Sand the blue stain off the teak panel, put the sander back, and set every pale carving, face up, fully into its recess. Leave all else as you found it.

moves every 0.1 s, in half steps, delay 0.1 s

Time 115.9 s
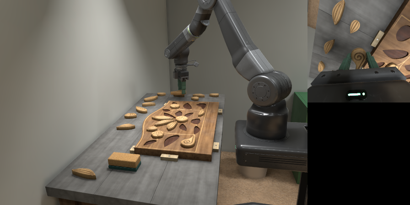C519 R534601581500600500531500405046e563481518

R537498442500428500500
R537498442500426500500
R535498440499426499500
R535498440499428499500
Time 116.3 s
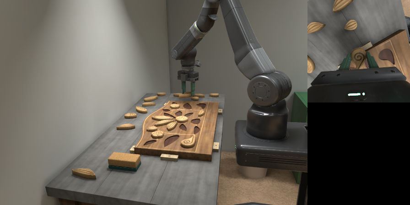C519 R542601569500600500576501435046e568475510

R535498443500428500500
R535498443500428500500
R533502446500432500500
R527506452500440500500
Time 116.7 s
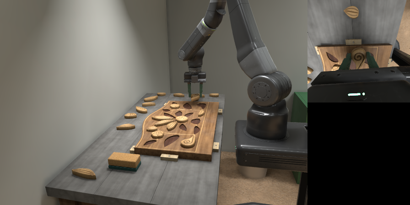C519 R549601557500600500599500483046e572471503

R521508465500456500500
R515510478500472500500
R508510488499486499500
R503508494
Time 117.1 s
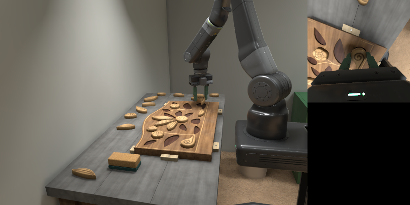C519 R554603549500600500598500518046e575469500

hold
hold
hold
R501502499501500501500
R501506499
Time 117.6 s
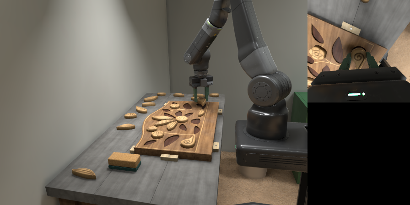C519 R554604549500600500598500519046e574469500

R500512497
R499514499
R501516499
R501516499
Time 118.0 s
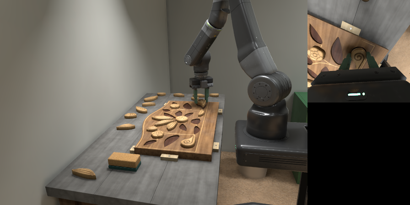C519 R554607549500600500598500519046e573470502

R500512500
R499508499
hold
hold
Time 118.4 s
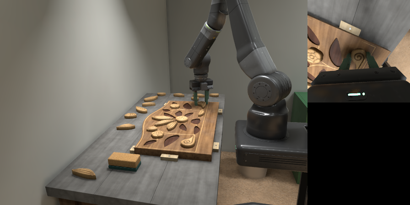C519 R554609549500600500598500519046e571471504

hold
R500500500
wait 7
R501500499500500500510
R501500499500500500506
hold
hold
hold
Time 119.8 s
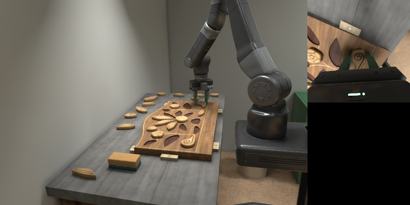C519 R554609549500600500598500519048e571471504

hold
R500498497
R500494497
R500490500
R500480503500496500500
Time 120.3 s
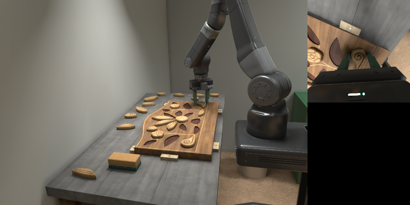C519 R554609549500600500598500519052e571471503

R501474511500490500493
R502474531500480500500
R501480552500466500500
R501488574500452500500
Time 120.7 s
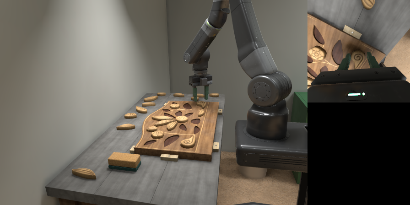C519 R554604554500600500595500530045e574470502

R500494589500442500500
R499498596501438499500
R499500596503436500500
R500502589501440501500
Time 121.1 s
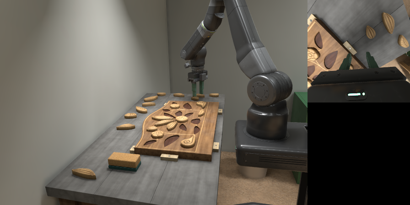C519 R554603573500600500574500567045e573474512

R502504578500448500500
R501508555501462499500
R499510534503476500500
R499508516
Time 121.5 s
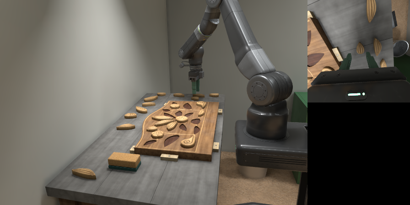C519 R554604588500600500547500588045e571481523

R502504504500496500500
hold
hold
hold
R500508497
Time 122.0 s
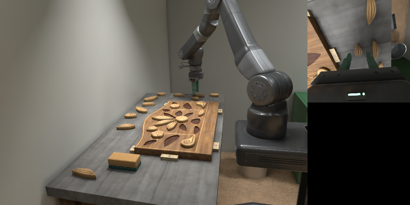C519 R554605589500600500544500590045e571482525

R501518496501502501500
R501530496
R503534497
R501532499
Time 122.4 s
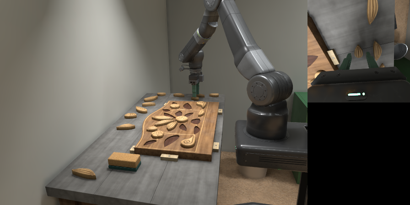C519 R554610589500600500545500589045e570484526

R501522499500500500474
R500510497
hold
hold
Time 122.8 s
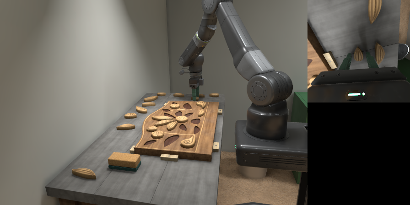C519 R554615589500600500545500589035e568486529

hold
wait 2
R501490499
R501478499
R500466497
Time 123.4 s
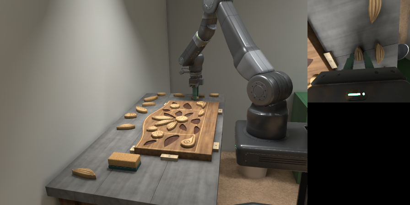C519 R554613589500600500545500589028e568486529

R498456496
R489454485500502500500
R477456471500506500500
R459468450500510500500
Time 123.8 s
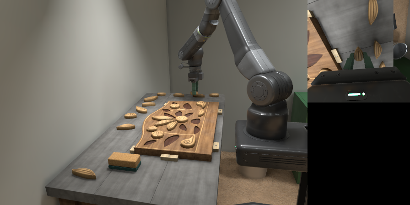C519 R552605587500600500546500589028e570482524

R441480431500512500500
R429492414500516500500
R422496408500518500500
R419498405500518500500
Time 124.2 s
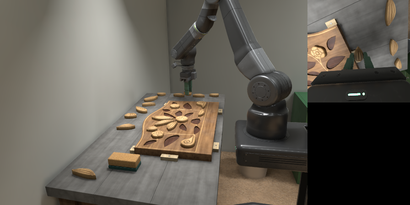C519 R539601572500600501555499584028e567477513

R419500405499518501500
R420500406499518501500
R422498405499518501500
R426500412499516501500
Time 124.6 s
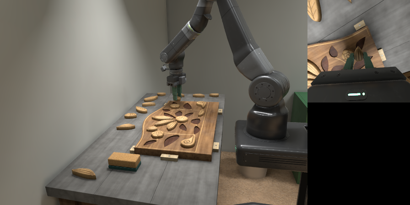C519 R522601552500600501566499575028e560475502

R435506422499514501500
R453510444499512501500
R470512465499508501500
R486510482
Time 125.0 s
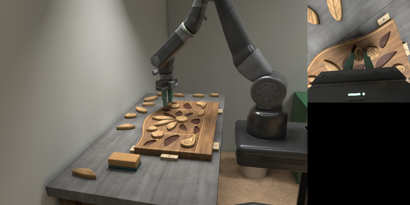C519 R509603537500600500573500568028e554475494

R497506492
R501502499
hold
hold
hold
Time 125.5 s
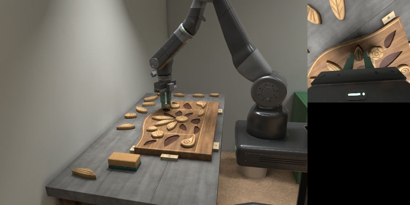C519 R508604536500600500573500568028e552476494

hold
hold
hold
R504498498
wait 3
R501502499
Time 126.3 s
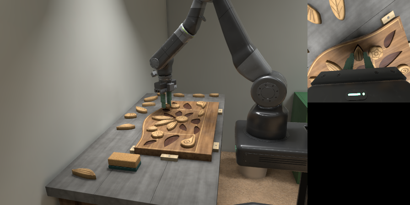C519 R508604536500600500573500568028e553476494

R501506499
R501512499
R501514499
R501516499
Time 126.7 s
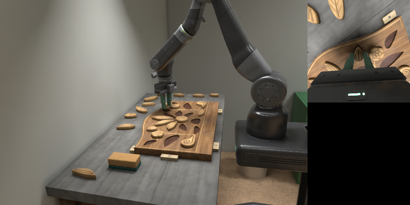C519 R508606536500600500573500568028e552477494

R501514499
R501512499
R501508499
hold
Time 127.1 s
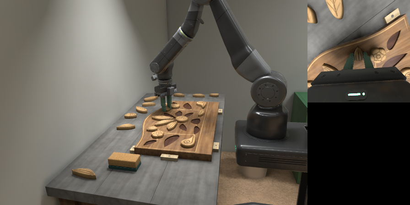C519 R508609536500600500573500568028e550478495

hold
hold
R501498499
hold
hold
hold
R501500499500500500510
R501500499500500500506
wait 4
